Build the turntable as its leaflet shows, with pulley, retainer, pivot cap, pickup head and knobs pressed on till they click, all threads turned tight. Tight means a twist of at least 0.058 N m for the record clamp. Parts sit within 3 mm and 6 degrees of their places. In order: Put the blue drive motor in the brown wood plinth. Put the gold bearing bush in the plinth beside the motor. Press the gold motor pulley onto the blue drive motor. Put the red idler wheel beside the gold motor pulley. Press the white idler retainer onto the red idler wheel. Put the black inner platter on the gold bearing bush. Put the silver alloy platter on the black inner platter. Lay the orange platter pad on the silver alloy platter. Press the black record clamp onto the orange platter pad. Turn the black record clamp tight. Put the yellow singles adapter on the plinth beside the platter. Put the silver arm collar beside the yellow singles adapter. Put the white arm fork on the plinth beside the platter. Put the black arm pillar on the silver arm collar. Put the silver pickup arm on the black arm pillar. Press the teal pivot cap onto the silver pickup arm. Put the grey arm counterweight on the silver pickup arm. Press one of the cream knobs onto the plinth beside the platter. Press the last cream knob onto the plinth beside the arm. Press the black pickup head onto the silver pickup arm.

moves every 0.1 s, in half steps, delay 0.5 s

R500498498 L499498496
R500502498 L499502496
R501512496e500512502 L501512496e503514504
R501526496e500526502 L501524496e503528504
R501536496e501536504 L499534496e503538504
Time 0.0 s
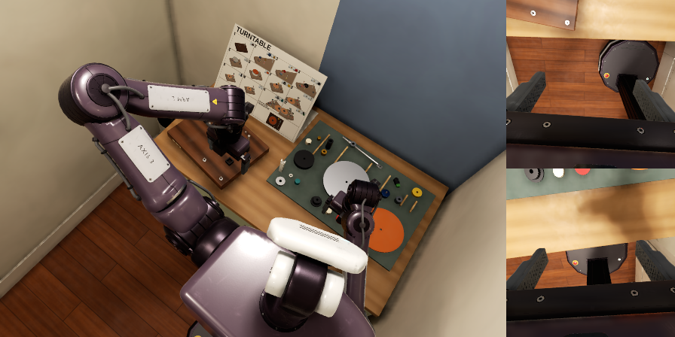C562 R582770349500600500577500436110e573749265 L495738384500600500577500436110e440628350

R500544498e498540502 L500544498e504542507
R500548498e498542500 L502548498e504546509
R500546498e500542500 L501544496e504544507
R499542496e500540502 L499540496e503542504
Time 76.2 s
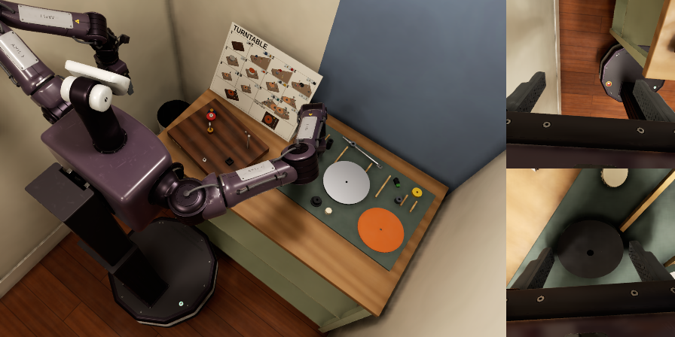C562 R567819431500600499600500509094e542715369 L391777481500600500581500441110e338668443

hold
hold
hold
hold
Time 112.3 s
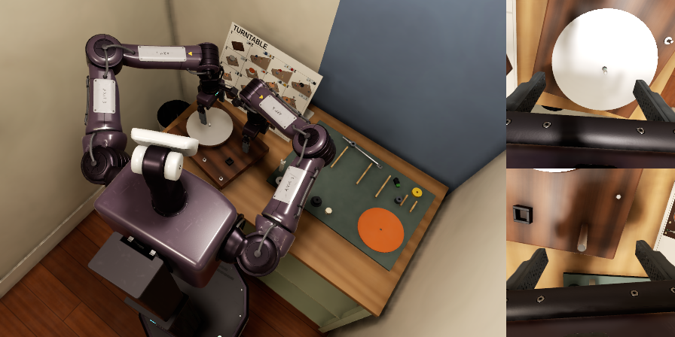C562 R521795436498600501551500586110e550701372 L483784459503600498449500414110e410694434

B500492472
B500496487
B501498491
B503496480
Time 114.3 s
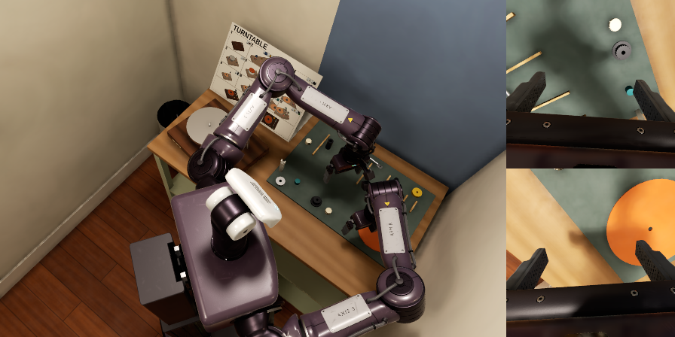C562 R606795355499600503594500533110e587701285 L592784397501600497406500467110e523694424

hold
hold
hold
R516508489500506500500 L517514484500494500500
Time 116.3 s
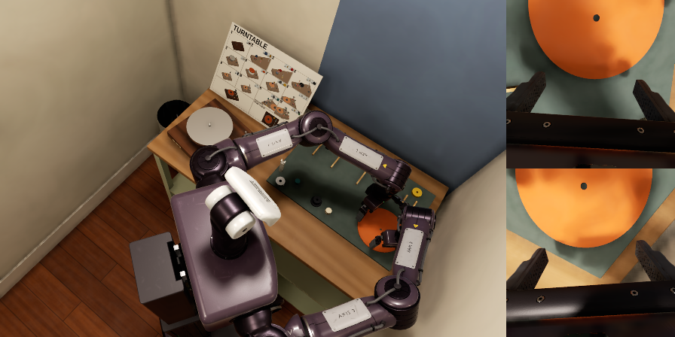C562 R634810343500600506600500498110e590714283 L622810377503600495422499438110e550714397

L496498501
hold
L496498501
hold
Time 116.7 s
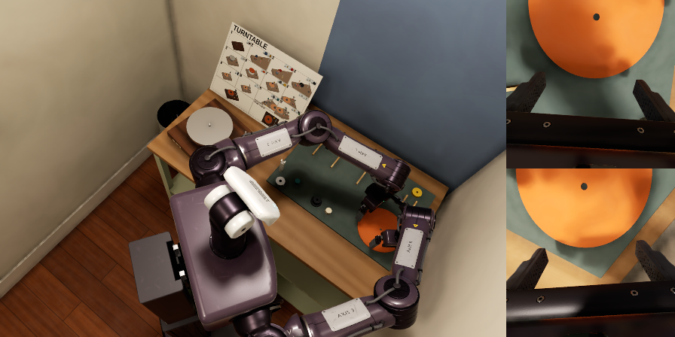C562 R634810344500600506600500498110e590714283 L622810377504600495422500438110e550714397

hold
R495520497498500498500 L496520499502498502500
R495540495 L493540497504498501500
R495546495496500499500 L493544495504498501500
R497536496 L495536497
R494520503 L499522494502500502500
R495504507 L500504490
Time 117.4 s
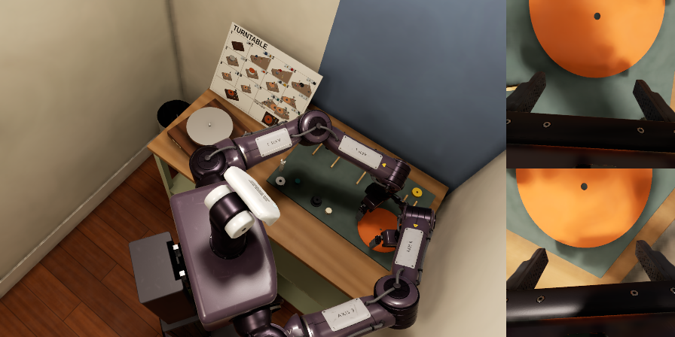C562 R634810344500600506600500498110e590714283 L622810378504600495422500438110e550714397

R492498510 L501496485500500500500
R492498512 L501498485
hold
hold
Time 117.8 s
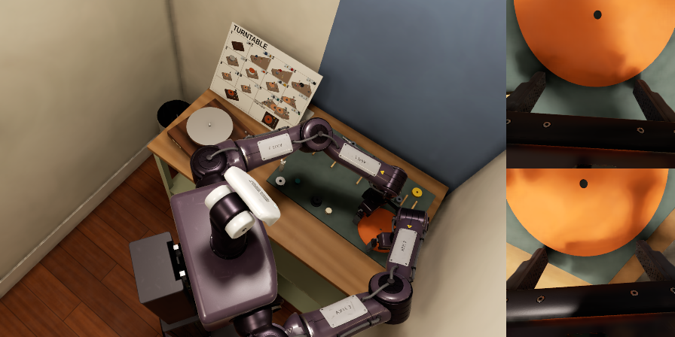C562 R633819343500600503600500498110e589720287 L622819377503600497423500437110e552720394

hold
R492488512 L499488486e500492492
R490474510 L499474486
R486460511 L495460485
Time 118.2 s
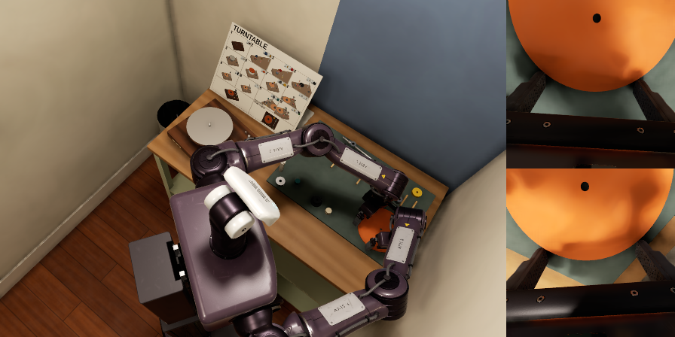C562 R633820344501600502600499498110e588721289 L622820377502600499423501437110e553721391

R480454512e503472495 L487454486
R468450512e502464489 L475450489
R454448515 L462448491
R444448517 L454448493
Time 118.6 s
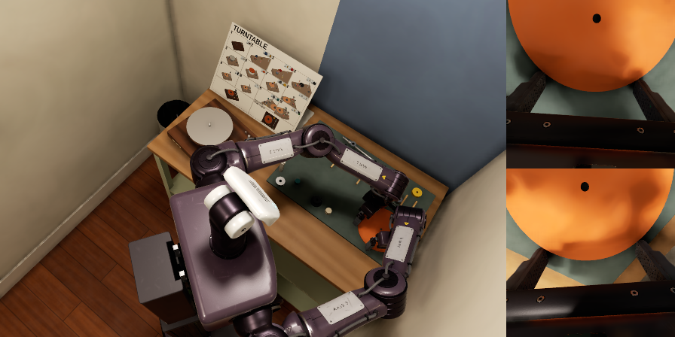C562 R633819344501600501600499498110e588721289 L622819377501600499423501436110e553720391

R438450518 L446450492
R436452519 L444452493
R436452519 L444454493
R436452519 L446454492
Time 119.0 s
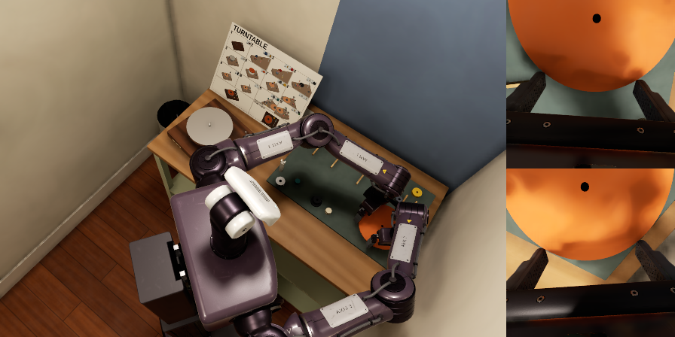C562 R631811345501600501600499498110e589714286 L620811377502600500423501436110e551713396

R436452519 L446452492e464474534
R440454518e495472495 L449454492e465468527
R444458517e490462500 L454458493e465462521
R452464516e490470502 L460464492e471470516
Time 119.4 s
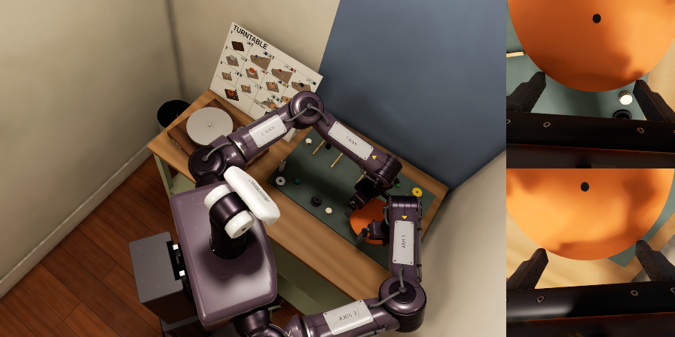C562 R619801346501600501600499498110e590707280 L608801378502600500423501436110e543706408

R458470514e494482501 L466470490e474482515
R468476512 L475476489
R476482513 L484482489
R484488511
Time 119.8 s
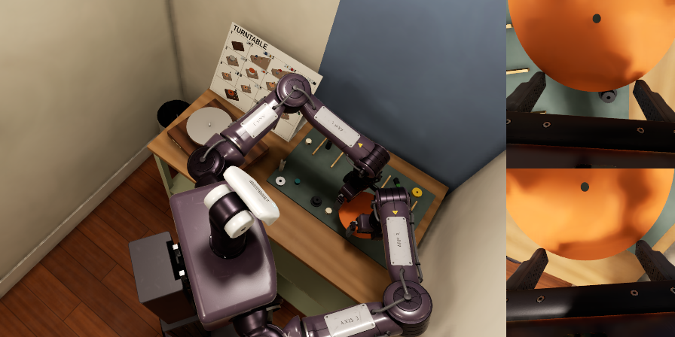C562 R608792348502600501600498498110e590701278 L597791380502600500423501436110e534700416

L497494486
hold
hold
B500500501
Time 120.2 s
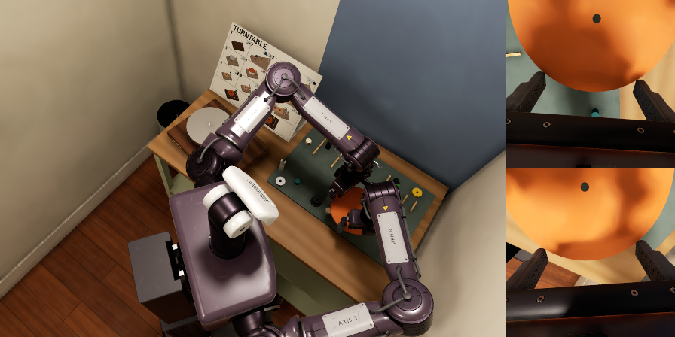C562 R600786349501600501600499498110e588695278 L589786381502600500423501436110e528695420

B498503508
B496507523
B493512539
L496496493 B490516552
B488519561
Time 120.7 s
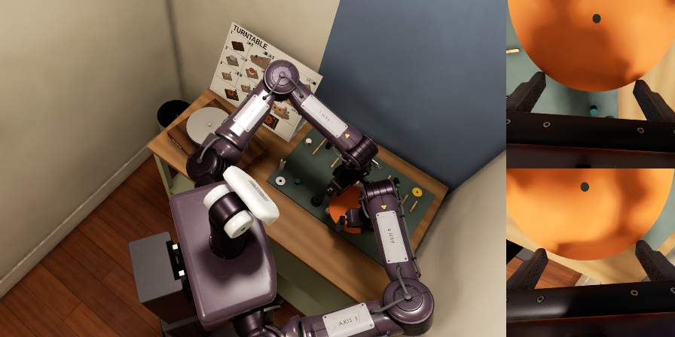C562 R599785349501600501600499498110e588695278 L588785381502600500423501436110e527694421

B487520568
B486521569
B486520566
B488518559
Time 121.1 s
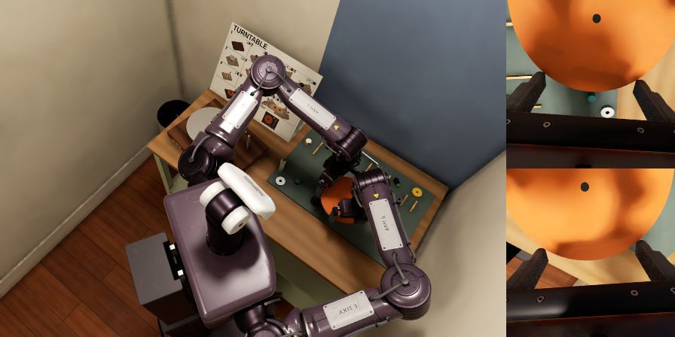C562 R592785361501600502600499506110e587695286 L578785392501600500429501430110e517694425

B491514549
B494510536
B496506520
B499503509
